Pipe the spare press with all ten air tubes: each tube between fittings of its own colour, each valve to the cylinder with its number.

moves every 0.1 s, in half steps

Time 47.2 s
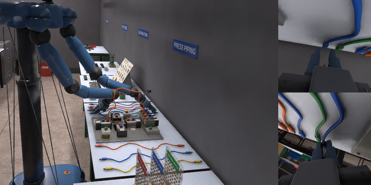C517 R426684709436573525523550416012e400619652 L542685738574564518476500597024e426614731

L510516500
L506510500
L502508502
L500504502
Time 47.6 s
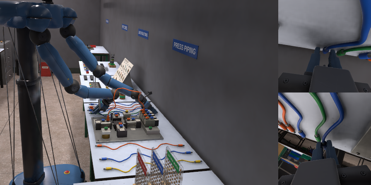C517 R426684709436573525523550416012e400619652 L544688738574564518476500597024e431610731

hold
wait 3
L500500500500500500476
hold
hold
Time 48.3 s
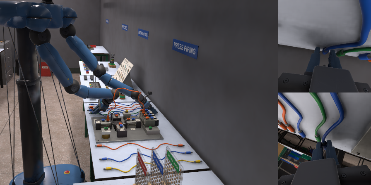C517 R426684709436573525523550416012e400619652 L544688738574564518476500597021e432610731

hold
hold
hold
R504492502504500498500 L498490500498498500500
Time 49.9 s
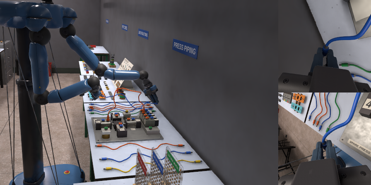C517 R431647679495566575568557454012e361631627 L542660716547587486418549531013e434607730

R506518400506512464500 L473454427445476532500
R530508403502508454500 L471454421444478534500
R550498402498504446500 L465454418446480538500
R558498400495502442500 L458450416450482542500
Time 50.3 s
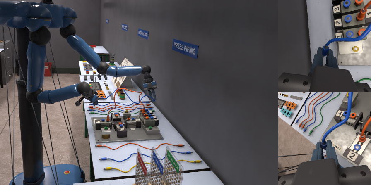C517 R438647657522562575582530451012e349630629 L534650699527586456404529499012e438603730

R549506396493502442500 L448446416452486544500
R538522418494502450500 L449462420460490540500
R535544469495502466500 L463500424475496531500
R534554511497502482500 L481534435487498517500
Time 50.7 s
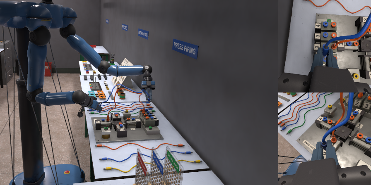C517 R447654645542555572586501449012e349630632 L525646681508578437401501489012e440601727

R529548533 L496546450494498506500
R521538533 L503544468
R511530517 L503536486
R502526504 L500526498
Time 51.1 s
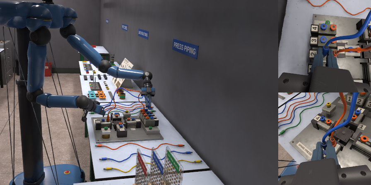C517 R451662650543555572586499449012e349630631 L525655675507576436401500488012e442599724

R498520500 L498518502
R498514500 L500512502
hold
hold
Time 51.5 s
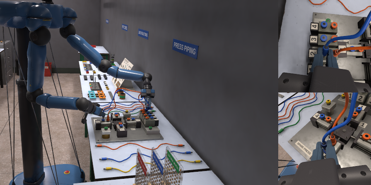C517 R450664650543555572586500449012e349630631 L525657676508576436401500488012e442598724

hold
hold
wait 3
L500498498
hold
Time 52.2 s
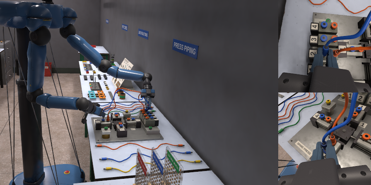C517 R451664650543555572586500449012e349630631 L525657675508577436401500488012e442598724

hold
hold
R498502498
R498504498502500498500
R498508500
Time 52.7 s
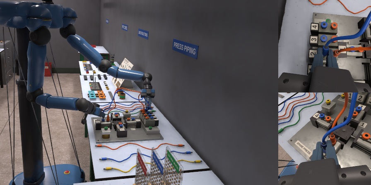C517 R450665650543554572586499449012e349630631 L525657675508577436401500488012e442598724

R498510500500500500500
R498510500
R498510500498500502500
R498508498
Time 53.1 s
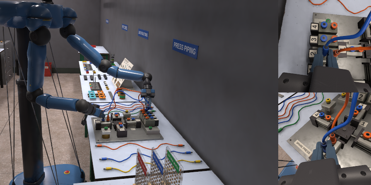C517 R450666650543554572586499449012e349630631 L525657676508576436401500488012e442598724

hold
hold
L500506490
L501510482
L503510486
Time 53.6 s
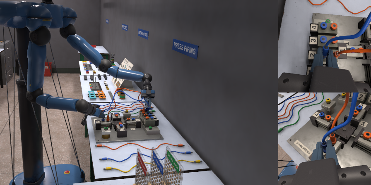C517 R450666650543554572586499449012e349630631 L525658674508576436401500488012e443597723

L502508494
L500506498
L500506500502502500500
L500508500
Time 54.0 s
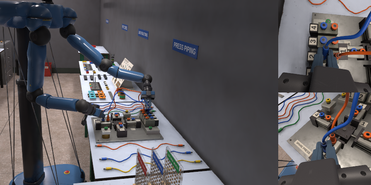C517 R450666650543554572586499449012e349630631 L525660673507577436401500489012e444596723

L500508498500500502500
L500508500
hold
hold
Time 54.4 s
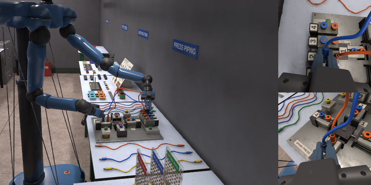C517 R450666650544554572586499449012e349630631 L525660673507576436401500489012e445594723

L498508508
L497506518
L495504528
L495504534
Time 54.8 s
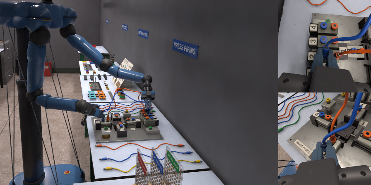C517 R450666649543554573586500449011e349630631 L525659674507575435401500489013e444596724

L495506530
hold
hold
hold
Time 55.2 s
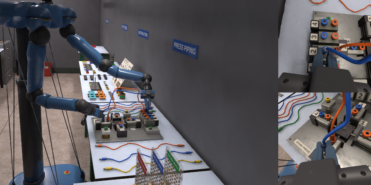C517 R450666649543554572586499449011e349630631 L525659677507575435401500489012e443597725

hold
L498508502
R502504504 L500506500
L500502500
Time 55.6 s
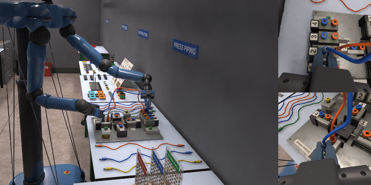C517 R450666649543554572586499449011e349630631 L525659677507576436401500489012e443597725

L500496500
L500488500
R500504502 L500484500
L500490502
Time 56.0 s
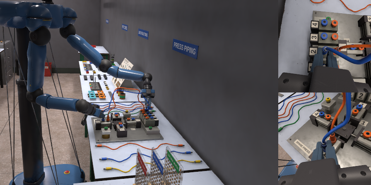C517 R450666649543554572586499449011e349630631 L525657677507577436401500489012e443598725

hold
L500500500
hold
hold
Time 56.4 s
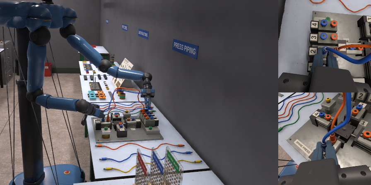C517 R450666649543554572586499449011e349630631 L524657677507577436401499489012e442598725

hold
hold
L502500500
hold
L502500500
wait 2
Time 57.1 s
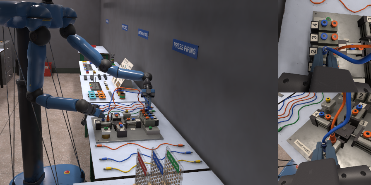C517 R450666650543554572586499449011e349630631 L525657677507577436401500489012e443598725

hold
L500504500
L500506500500500498500
L500506500
L500506500
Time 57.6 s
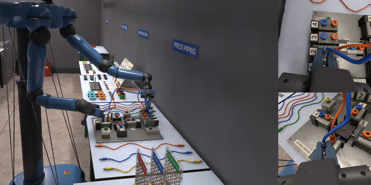C517 R450666650543554572586499449011e349630631 L525658677507577436401500489012e442598725

L500506500
L500508500
L500510500
L500510500
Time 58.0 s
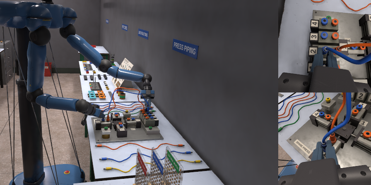C517 R450666650543554572586499449011e349630631 L525659677508577436401501489012e443598725

hold
hold
R500512500498500502500 L500514500512500503500
R500520500 L500522498522500505500
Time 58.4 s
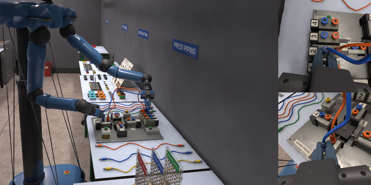C517 R450667650543554572586499449011e349630631 L525660677507578438401501489012e443597724

R500528500496500504500 L500528500518500503500
R500534500494500506500 L500536502512500503500
R500544500492500508500 L500542502
R500550498490500510500 L500546504510498504500
